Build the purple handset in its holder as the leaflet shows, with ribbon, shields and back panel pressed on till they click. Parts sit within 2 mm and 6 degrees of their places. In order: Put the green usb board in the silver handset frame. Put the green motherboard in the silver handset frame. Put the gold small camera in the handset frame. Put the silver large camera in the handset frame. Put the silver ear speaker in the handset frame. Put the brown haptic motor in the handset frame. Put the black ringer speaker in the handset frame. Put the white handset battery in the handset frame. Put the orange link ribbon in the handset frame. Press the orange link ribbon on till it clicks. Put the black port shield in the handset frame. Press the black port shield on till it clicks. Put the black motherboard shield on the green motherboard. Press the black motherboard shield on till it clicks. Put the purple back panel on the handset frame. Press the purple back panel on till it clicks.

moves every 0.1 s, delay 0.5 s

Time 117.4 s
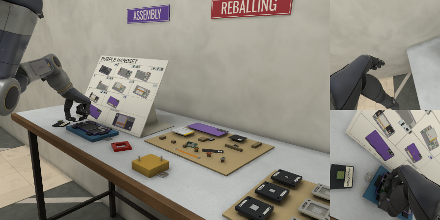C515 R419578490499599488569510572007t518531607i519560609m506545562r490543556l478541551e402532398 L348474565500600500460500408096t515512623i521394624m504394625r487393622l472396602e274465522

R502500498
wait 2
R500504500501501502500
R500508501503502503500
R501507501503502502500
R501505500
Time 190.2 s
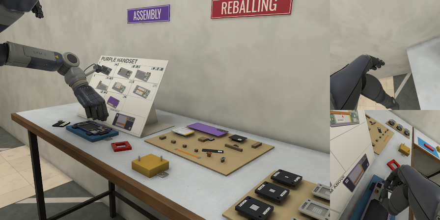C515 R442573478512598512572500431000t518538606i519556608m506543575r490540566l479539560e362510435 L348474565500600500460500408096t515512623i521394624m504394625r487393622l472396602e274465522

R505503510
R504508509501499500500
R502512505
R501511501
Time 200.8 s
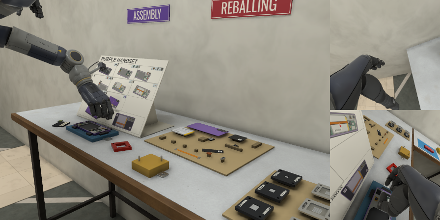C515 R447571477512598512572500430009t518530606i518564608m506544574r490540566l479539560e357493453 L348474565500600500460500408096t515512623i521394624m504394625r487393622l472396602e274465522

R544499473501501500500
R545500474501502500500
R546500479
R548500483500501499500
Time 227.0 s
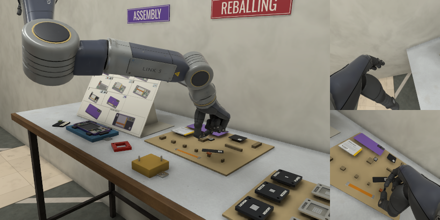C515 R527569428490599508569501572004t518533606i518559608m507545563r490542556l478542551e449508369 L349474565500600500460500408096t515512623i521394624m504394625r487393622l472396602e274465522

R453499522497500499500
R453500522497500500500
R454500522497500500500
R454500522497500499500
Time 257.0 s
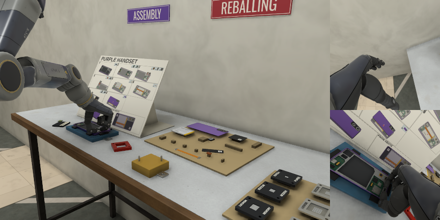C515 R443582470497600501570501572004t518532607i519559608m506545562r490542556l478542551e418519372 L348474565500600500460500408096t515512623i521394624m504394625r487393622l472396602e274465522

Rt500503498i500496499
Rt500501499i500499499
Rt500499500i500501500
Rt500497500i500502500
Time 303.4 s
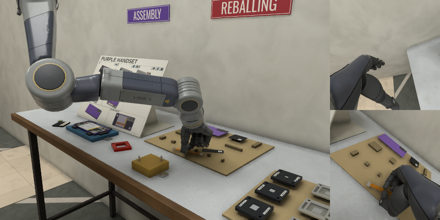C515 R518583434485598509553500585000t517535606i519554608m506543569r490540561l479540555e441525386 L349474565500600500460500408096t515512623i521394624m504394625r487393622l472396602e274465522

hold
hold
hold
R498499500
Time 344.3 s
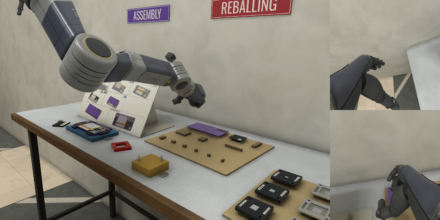C515 R517556493473564572592493540032t516515609i515580609m506543574r490540566l478539559e461513385 L349474565500600500460500408096t515512623i521394624m504394625r487393622l472396602e274465522

R445491502502490499500t500499500e465509498
R449484505503490498500e465509502
R453477507504490497500e466509506
R458474508504491495500e467509509
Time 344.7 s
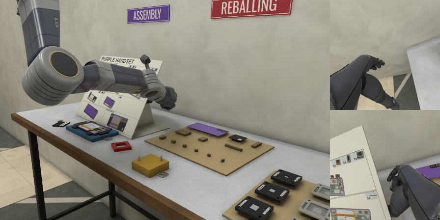C515 R491558493462555574589499546032t515515609i515580609m506543574r490540566l478539559e445520380 L349474565500600500460500408096t515512623i521394624m504394625r487393622l472396602e274465522

R463480503501490492500t501499500e469508510
R469491495496488489500e471507510
R474500489492488487500e473505511
R479502487491488486500e475504512
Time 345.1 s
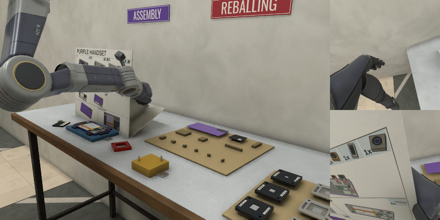C515 R470554494453554570582496557032t515514609i515580609m506543574r490540566l478539559e429524378 L349474565500600500460500408096t515512623i521394624m504394625r487393622l472396602e274465522

R484502486491489486500e477504514
R488502486490490486500i500500501e479505515
R492501486490491487500e482505516
R495499485490493488500e484504516
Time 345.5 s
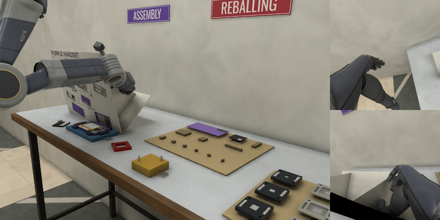C515 R452546494450562561569486571032t515514608i515580609m506543574r490540566l478539559e415527382 L348474565500600500460500408096t515512623i521394624m504394625r487393622l472396602e274465522

R498499484490494489500e486504516
R501499483491495490500e488504516
R503498484491496491500e490504516
R504497484491497492500e493503516
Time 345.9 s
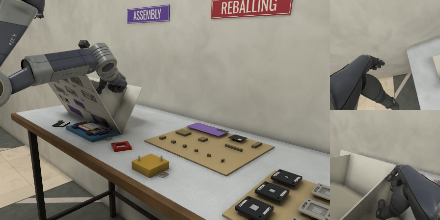C515 R446548489456578545556484581032t516514608i516579609m506543574r490540566l478539559e404528387 L348474565500600500460500408096t515512623i521394624m504394625r487393622l472396602e274465522

R505497484492498493500e494503514
R505497485492498494500e495503512
R504497486493499495500e497502511
R504497488494499495500e497502510
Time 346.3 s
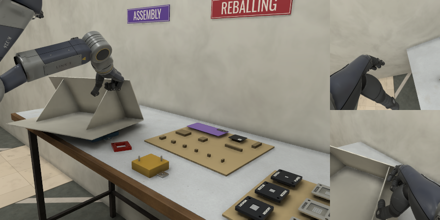C515 R446548481469591528544488589032t516514608i516579610m506543574r490540566l478539559e397530394 L348474565500600500460500408096t515512623i521394624m504394625r487393622l472396602e274465522

R503498489495499496500e498503508
R502498491496500498500e499502506
R502498493497500499500e500501505
R502498495498500499500e500501503
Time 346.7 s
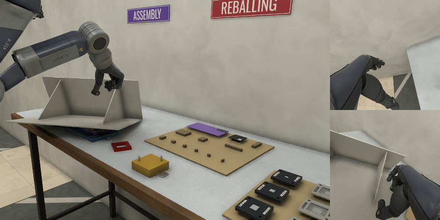C515 R448547474478596515541495591032t516514608i516580610m506543574r490540566l478539559e394531400 L348474565500600500460500408096t515512623i521394624m504394625r487393622l472396602e274465522

R501499496499500499500e500501501
R500500498
hold
hold
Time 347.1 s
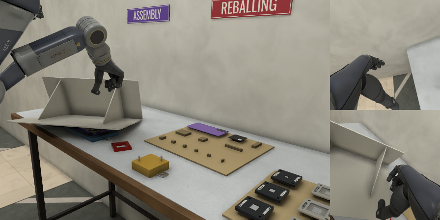C515 R449546470483598508540499592032t516514608i516580610m506543574r490540566l478539559e393531403 L348474565500600500460500408096t515512623i521394624m504394625r487393622l472396602e274465522

hold
hold
R501501498
hold
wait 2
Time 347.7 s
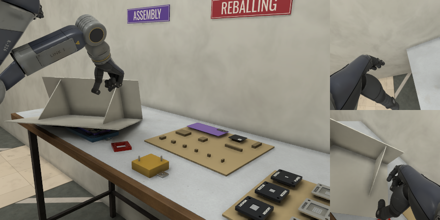C515 R449546469484599507540500592032t516514608i516580610m506543574r490540566l478539559e393532404 L348474565500600500460500408096t515512623i521394624m504394625r487393622l472396602e274465522

R516500496500501500500
R532500493500503500500
R543499491500505500500
R549500490500506500500
R552500491500506500500
R552500492500506500500
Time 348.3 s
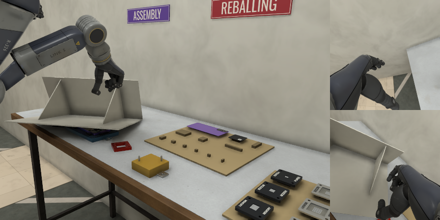C515 R450546468484598507540500592032t516514608i516580610m506543574r490540566l478539559e392531404 L348474565500600500460500408096t515512623i521394624m504394625r487393622l472396602e274465522

R552499493500506500500
R552499495500506499500
R552500497500506499500
R552500498500506499500
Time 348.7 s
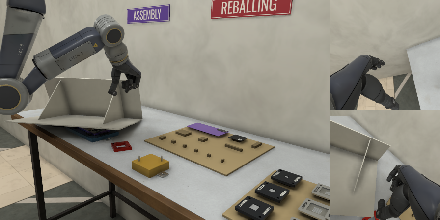C515 R467546465484598508546500589032t516514608i516580610m506543574r490540566l478539559e405537415 L348474565500600500460500408096t515512623i521394624m504394625r487393622l472396602e274465522

R552499499500507499500
R552499498500507499500
R551500498500506499500
R551500498500506500500
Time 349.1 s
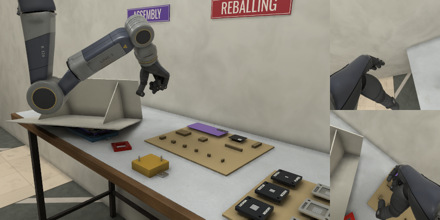C515 R490546463485598509554500584032t516514608i516580610m506543574r490540566l478539559e424538426 L348474565500600500460500408096t515512623i521394624m504394625r487393622l472396602e274465522

R552500499500506499500
R552501499500507499500
R550506498500507499500
R548513498500507499500
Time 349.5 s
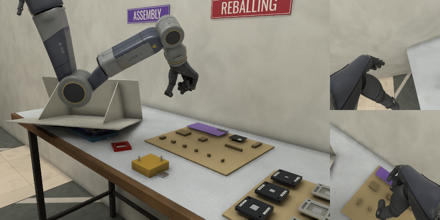C515 R513546463486598511561500579032t516514608i516580610m506543574r490540566l478539559e441534434 L349474565500600500460500408096t515512623i521394624m504394625r487393622l472396602e274465521

R542525499499507499500
R534536499499506499500
R526542499500506498500
R521543499500506498500
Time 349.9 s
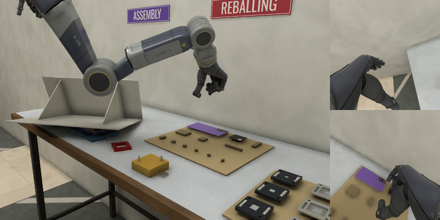C515 R533546462486598512567500574032t516514608i516580610m506543574r490540566l478539559e458526437 L349474565500600500460500408096t515512623i521394624m504394625r487393622l472396602e274465521

R517537499500506499500
R513529499500505499500
R506519499
R501510499
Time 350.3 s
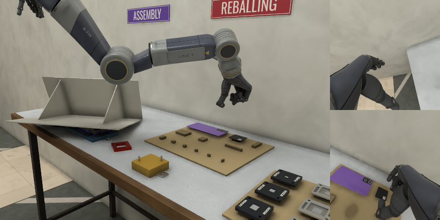C515 R555557462487598513575501567032t516514608i516580610m506543574r490540566l478539559e469518437 L349474565500600500460500408096t515512623i521394624m504394625r487393622l472396602e274465521

hold
hold
hold
hold
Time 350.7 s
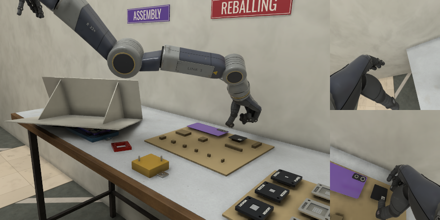C515 R563572462489598514579501561032t516514608i516580610m506543574r490540566l478539559e474513435 L349474565500600500460500408096t515512623i521394624m504394625r487393622l472396602e274465521

hold
hold
hold
R498499500
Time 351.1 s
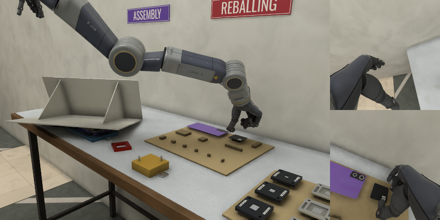C515 R564575462489598514580500560032t516514608i516580610m506543574r490540566l478539559e474512434 L349474565500600500460500408096t515512623i521394624m504394625r487393622l472396602e274465521

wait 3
R499508499
R499516500
R499516500
R500512500
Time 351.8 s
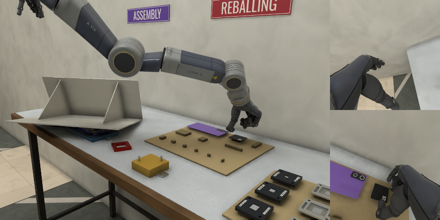C515 R564575462490598514580500560032t516514608i516580610m506543574r490540566l478539559e474513434 L349474565500600500460500408096t515512623i521394624m504394625r487393622l472396602e274465521

R500508499
R499504499
hold
hold
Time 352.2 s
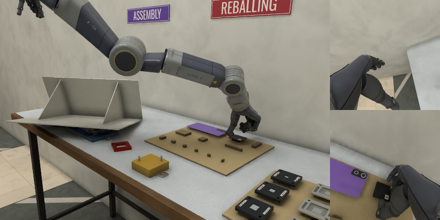C515 R564580462489598514580500560032t516514608i516580610m506543574r490540566l478539559e475512434 L349474565500600500460500408096t515512623i521394624m504394625r487393622l472396602e274465521

R499499500500499500500t501504498i501496498
Rt501505498i501495498
hold
Rt500505499i500495499
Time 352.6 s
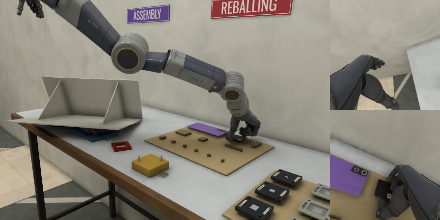C515 R564583462489598514580500560032t516514608i516580610m506543574r490540566l478539559e477510433 L349474565500600500460500408096t515512623i521394624m504394625r487393622l472396602e274465521

Rt500504500i500495500
Rt500499500i500499500
Rt500502499i500498499m500500499r500500499
Rt500504499i501497498m500500497r500500497l501501498
